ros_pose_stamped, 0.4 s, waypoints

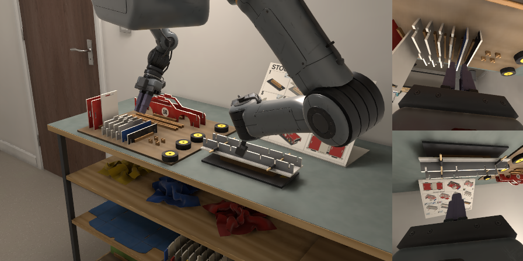R 318 -19 181, 62 55 -56, -67 75 0, 0. L 166 529 107, -48 -21 -85, 40 -92 0, 15. Base. Camera -360 -893 610, 44 82 -37, 88 -47 0
right_pose: {position: {x: 0.3185, y: -0.0192, z: 0.1807}, orientation: {x: -0.315, y: 0.825, z: 0.166, w: 0.438}}
right_gripper: {position: 0.0000}
left_pose: {position: {x: 0.1660, y: 0.5294, z: 0.1068}, orientation: {x: 0.942, y: 0.197, z: -0.265, w: 0.056}}
left_gripper: {position: 0.0151}
base: {forward: 0.0000, left: 0.0000, turn_left: 0.000}

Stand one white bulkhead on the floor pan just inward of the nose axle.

right_pose: {position: {x: 0.3186, y: -0.0189, z: 0.1808}, orientation: {x: -0.315, y: 0.826, z: 0.166, w: 0.438}}
right_gripper: {position: 0.0004}
left_pose: {position: {x: 0.1235, y: 0.6210, z: 0.1014}, orientation: {x: 0.941, y: 0.197, z: -0.268, w: 0.057}}
base: {forward: -0.0001, left: 0.0002, turn_left: 0.000}
